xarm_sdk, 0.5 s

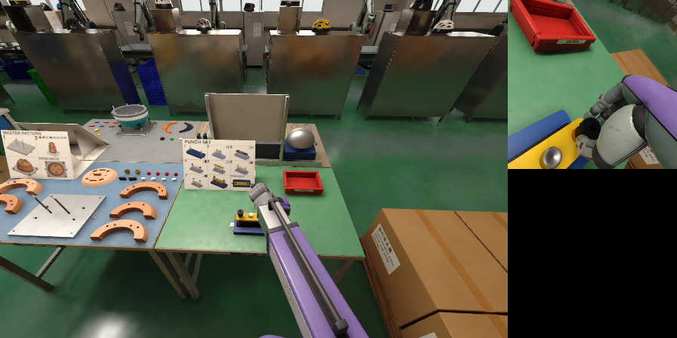R 630 174 115, 1 2 -100, 56 -83 -1, 21, tips 16 30 121, 21 66 123, 4 67 123, -12 60 119, -28 63 107. Base. Camera 39 187 894, 74 13 -66, 17 -98 0
arm.set_servo_cartesian([630.0, 174.5, 115.3, -179.4, -0.8, 34.2])
arm.set_gripper_position(192)
arm.move_thumb(16.5, 30.1, 121.0)
arm.move_index(21.3, 65.6, 122.7)
arm.move_middle(3.9, 66.6, 122.7)
arm.move_ring(-12.3, 60.1, 119.3)
arm.move_little(-28.0, 62.8, 107.5)
base.move(0.0, 0.0, 0.0)

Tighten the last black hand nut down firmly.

arm.set_servo_cartesian([629.8, 172.0, 115.1, -179.9, -0.1, -23.3])
arm.set_gripper_position(68)
arm.move_thumb(16.5, 31.7, 120.6)
arm.move_index(21.3, 64.4, 122.7)
arm.move_middle(3.9, 66.2, 122.6)
arm.move_ring(-12.3, 60.8, 119.3)
